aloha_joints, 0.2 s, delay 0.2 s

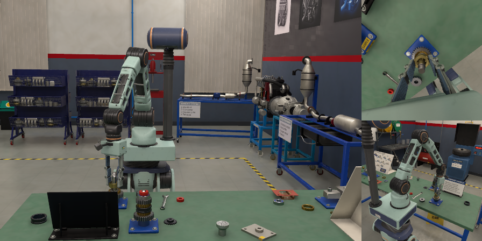R joints 8 25 -11 116 8 39 7, 438 -126 108, 0 0 -100, -51 -86 0, 44. Torso joints 391. Base. Camera 2015 1 628, -98 10 -16, 10 100 2
[0.132, 0.441, -0.200, 2.028, 0.137, 0.689, 0.120, 0.32, 0.391, 0.000, 0.000, 0.000]

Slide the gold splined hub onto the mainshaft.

[0.140, 0.486, -0.190, 2.037, 0.151, 0.638, 0.108, 0.25, 0.391, 0.000, 0.000, 0.000]
